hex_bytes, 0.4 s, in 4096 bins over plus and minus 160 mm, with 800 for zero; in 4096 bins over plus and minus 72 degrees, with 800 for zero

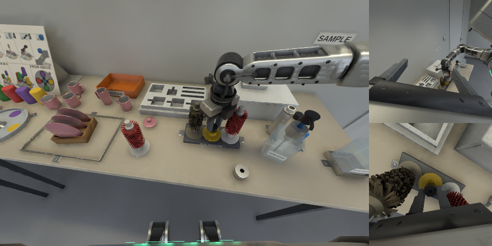R 105 366 298, 0 100 0, 84 0 54, 30. L -285 -62 177, 84 7 54, 48 37 -80, 110. Base. Head -1 50. Camera 436, 0 76 64, 100 0 0

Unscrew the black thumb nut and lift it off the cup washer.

80080280380080131FC99800800800800800800000800800800800800
